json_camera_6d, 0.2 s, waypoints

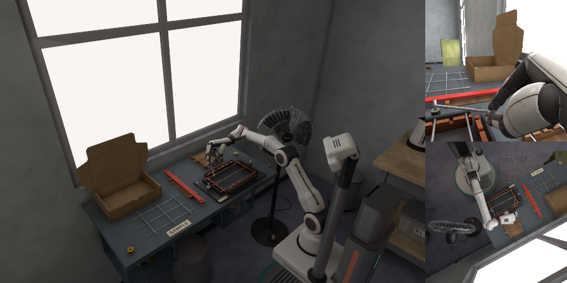R -8 132 1758, -30 93 -21, -90 -35 -25, 0, tips 22 57 176, 23 77 178, 9 64 90, -14 61 80, -31 59 73. Base. Camera 1101, 0 -86 -51
{"arm": {"position": [-0.008, 0.132, 1.758], "rotation": [0.308, -0.110, -0.945, -0.903, -0.346, -0.254], "gripper": 0.000, "thumb": [0.022, 0.057, 0.176], "index": [0.023, 0.077, 0.178], "middle": [0.009, 0.064, 0.090], "ring": [-0.014, 0.061, 0.080], "little": [-0.031, 0.059, 0.073]}, "base": [0.000, 0.000, 0.000]}

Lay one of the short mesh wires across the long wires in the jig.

{"arm": {"position": [-0.002, 0.149, 1.732], "rotation": [0.454, -0.154, -0.878, -0.864, -0.316, -0.392], "gripper": 0.000, "thumb": [0.024, 0.071, 0.171], "index": [0.025, 0.064, 0.173], "middle": [0.009, 0.063, 0.089], "ring": [-0.015, 0.061, 0.080], "little": [-0.030, 0.059, 0.073]}, "base": [0.000, 0.000, 0.000]}
